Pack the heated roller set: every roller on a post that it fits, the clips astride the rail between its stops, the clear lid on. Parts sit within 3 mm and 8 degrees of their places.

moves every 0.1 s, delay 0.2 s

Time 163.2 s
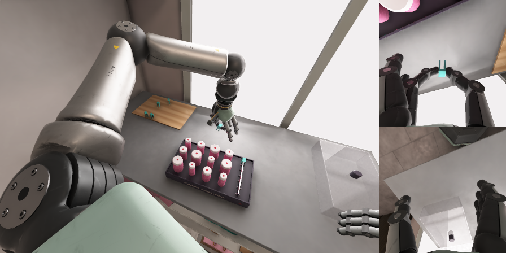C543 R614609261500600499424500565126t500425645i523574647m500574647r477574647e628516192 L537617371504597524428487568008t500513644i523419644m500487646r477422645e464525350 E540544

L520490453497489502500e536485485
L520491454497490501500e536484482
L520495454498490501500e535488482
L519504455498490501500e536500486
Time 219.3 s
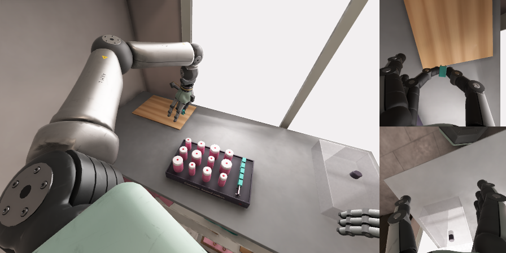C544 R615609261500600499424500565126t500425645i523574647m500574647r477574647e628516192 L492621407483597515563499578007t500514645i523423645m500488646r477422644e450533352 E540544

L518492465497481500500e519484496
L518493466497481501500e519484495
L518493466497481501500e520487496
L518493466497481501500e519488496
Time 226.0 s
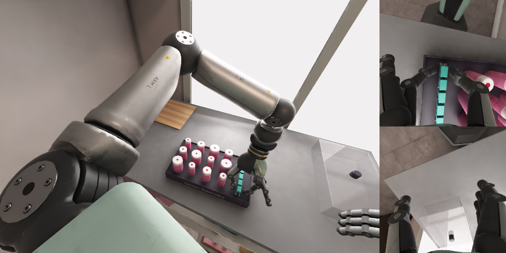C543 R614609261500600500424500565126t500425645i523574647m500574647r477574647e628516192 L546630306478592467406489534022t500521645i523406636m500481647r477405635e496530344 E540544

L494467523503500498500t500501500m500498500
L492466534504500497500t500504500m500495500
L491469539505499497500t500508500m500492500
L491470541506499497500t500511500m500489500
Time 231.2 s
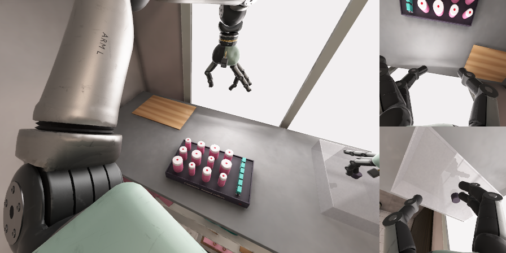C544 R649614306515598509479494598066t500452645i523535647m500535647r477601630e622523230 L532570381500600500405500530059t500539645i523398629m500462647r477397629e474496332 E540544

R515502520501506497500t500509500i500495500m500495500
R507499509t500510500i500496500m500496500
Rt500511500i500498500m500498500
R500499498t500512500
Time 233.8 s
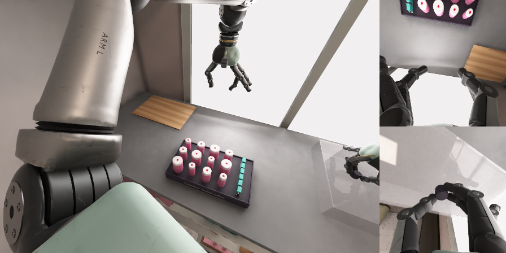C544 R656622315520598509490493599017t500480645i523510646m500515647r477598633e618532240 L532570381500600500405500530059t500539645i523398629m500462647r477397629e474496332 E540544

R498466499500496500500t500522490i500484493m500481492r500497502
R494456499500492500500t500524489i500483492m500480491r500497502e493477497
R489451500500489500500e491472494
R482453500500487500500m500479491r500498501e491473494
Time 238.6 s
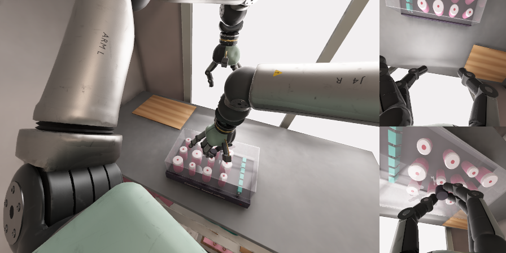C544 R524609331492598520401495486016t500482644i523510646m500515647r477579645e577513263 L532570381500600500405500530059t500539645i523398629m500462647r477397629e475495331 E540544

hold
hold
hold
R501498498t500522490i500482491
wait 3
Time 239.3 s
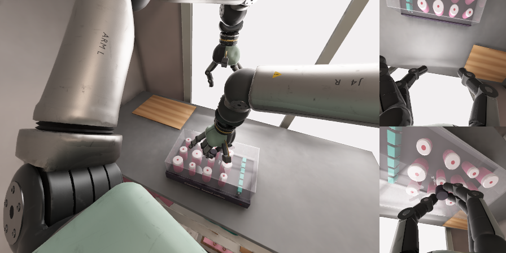C544 R524609331492598520401495486016t500482644i523510646m500515647r477579645e577513263 L532570381500600500405500530059t500539645i523398629m500462647r477397629e475495331 E540544

R500498499
R501499499
R501502499499500500500
R500504498
R499502498
R498500497
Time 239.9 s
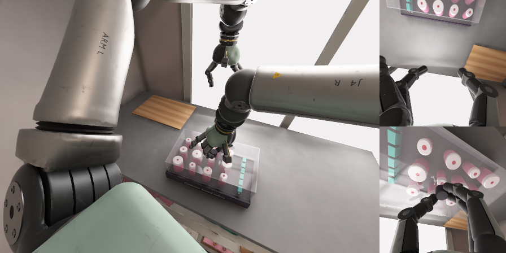C544 R525610331492598519401495486016t500482644i523510646m500515647r477579645e577513264 L532570381500600500405500530059t500539645i523398629m500462647r477397629e475495331 E540544

R498499498
R499500498500500501500
R501502499499501502500e501502501
R503504500498500503500
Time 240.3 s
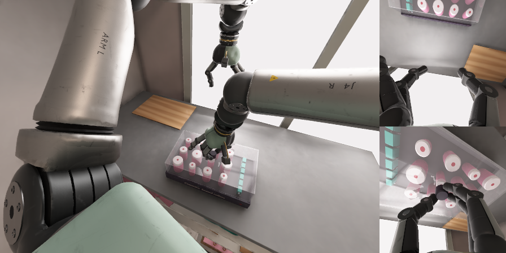C544 R524611331492598519401495486016t500482644i523510646m500515647r477579645e577514264 L532570381500600500405500530059t500539645i523398629m500462647r477397629e475495331 E540544

R503504501498500502500
R503503500499500501500
R501501499499500501500
hold
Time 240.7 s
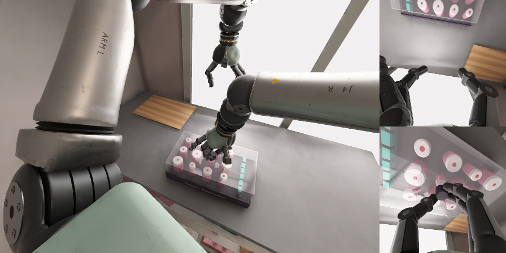C544 R525614332489598516401491487016t500482644i523510646m500515647r477579645e578516265 L532570381500600500405500530059t500539645i523398629m500462647r477397629e474495331 E540544

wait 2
R500500498t500512496i500491496m500489496
Rt500499500i500499500m500499500
Ri500501500m500501500
Rt500499500
Ri500501500m500501500
Rt500499500i500501500
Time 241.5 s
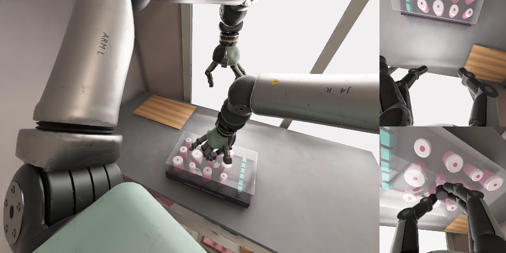C544 R525614332488598516401490487020t500480645i523511647m500517647r477579645e578517265 L532570381500600500405500530059t500539645i523398629m500462647r477397629e475496331 E540544

Rt500495500i500505500m500505500r500502499
Rt500490500i500514500m500509499r500512493
Rt500486500i500520499m500512499r500517490
Ri500515500r500518488
Rt500490500i500508500m500505500r500513491
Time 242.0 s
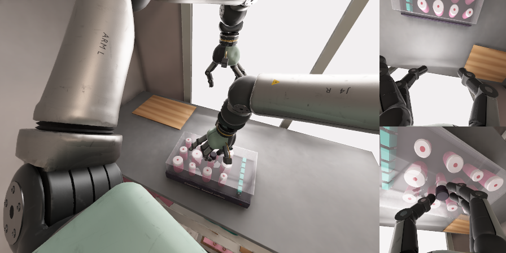C544 R525614332488598516401490487034t500473645i523522647m500524647r477587641e578517265 L532570381500600500405500530059t500539645i523398629m500462647r477397629e475495331 E540544

Rt500493500r500509493
R500496499
R500489499t500496500
R500477497t500501500r500501499
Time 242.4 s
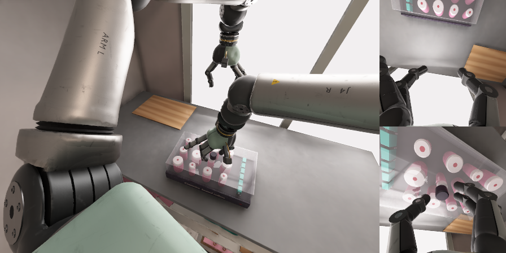C544 R525614332488598516401490487048t500464645i523530646m500529647r477601631e578516265 L532570381500600500405500530059t500539645i523398629m500462647r477397629e475495331 E540544

R499464493t500504500r500501499
R498456488t500498500i500506500m500507500
R496455484t500494500i500510500m500510500e500474484
R496460485t500490500i500512500m500513500r500502498
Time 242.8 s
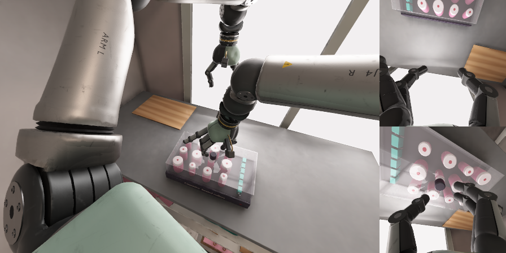C544 R524600329488598516401490487048t500465645i523530646m500530647r477601631e579509261 L532570381500600500405500530059t500539645i523398629m500462647r477397629e475495331 E540544

R497469488t500492500i500509500
R498482492
R500491496
hold
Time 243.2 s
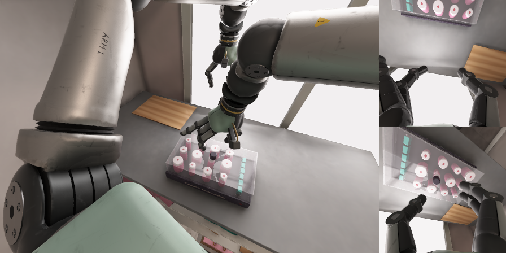C544 R523587325488598516401490487068t500456645i523542647m500542647r477601631e579502255 L532570381500600500405500530059t500539645i523398629m500462647r477397629e475496332 E540544

hold
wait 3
R500500499
hold
hold
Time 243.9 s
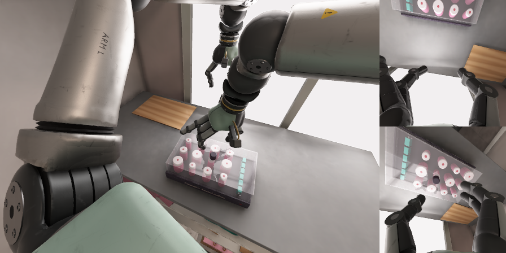C544 R523587325488598516401490487070t500456645i523542647m500543647r477601631e579501255 L532570381500600500405500530059t500539645i523398629m500462647r477397629e475496332 E540544

hold
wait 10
R500500498
hold
hold
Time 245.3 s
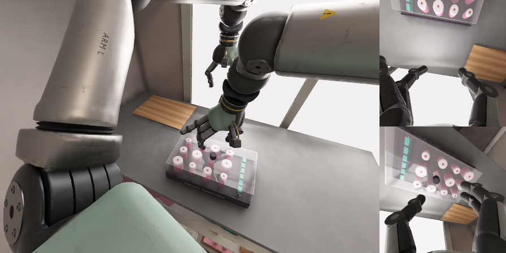C544 R523587325488598516401490487070t500456645i523542647m500543647r477601631e579501255 L532570381500600500405500530059t500539645i523398629m500462647r477397629e475496332 E540544

done
